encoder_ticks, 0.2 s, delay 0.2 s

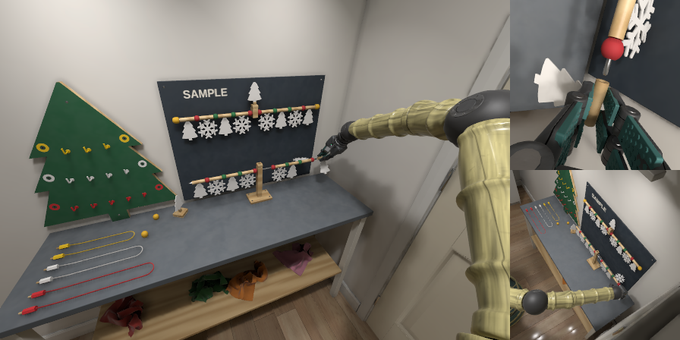R joints 123 32 18 63 -19 -31 64, 1047 -477 183, 58 15 -80, 78 19 60, 15. Torso joints 558. Base. Head -6 30. Camera 141 -11 652, 86 -9 -50, -10 -99 0
3449,2410,2255,2763,1834,1699,2775,15,558,0,0,2048,1980,2391

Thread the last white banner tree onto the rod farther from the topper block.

3456,2404,2249,2778,1833,1708,2780,9,558,0,0,2048,1979,2391
